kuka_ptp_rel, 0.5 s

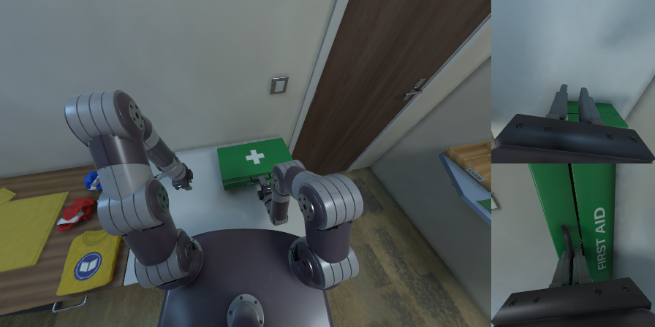R joints -17 34 85 76 1 -91 -89, 441 -80 99, 94 26 -23, -23 -5 -97, 10. L joints 16 28 7 131 23 9 -117, 370 262 173, 12 -3 -99, 97 21 11, 24. Torso joints 734. Base. Head 0 54. Camera 14 0 839, 58 0 -81, 0 -100 0

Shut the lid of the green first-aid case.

R: PTP_REL {A1 0.00, A2 1.67, A3 0.04, A4 -1.44, A5 -0.01, A6 -0.25, A7 0.01}
R: GRIP(7.0)
L: PTP_REL {A1 -0.02, A2 0.08, A3 -0.07, A4 -0.04, A5 -0.13, A6 0.04, A7 0.15}
